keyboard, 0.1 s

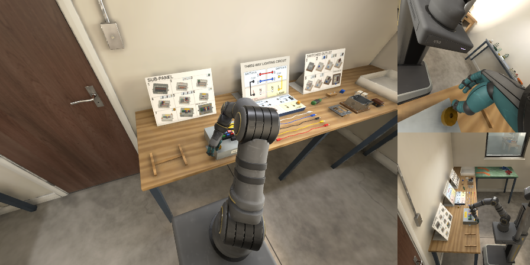R 78 599 425, 1 100 0, -66 0 -75, 28, tips 15 22 103, 20 62 106, 6 62 105. Base. Camera 681, 0 74 68, 100 0 0

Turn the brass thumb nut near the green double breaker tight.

> d2 w4 z3 thumb -2 -1 0
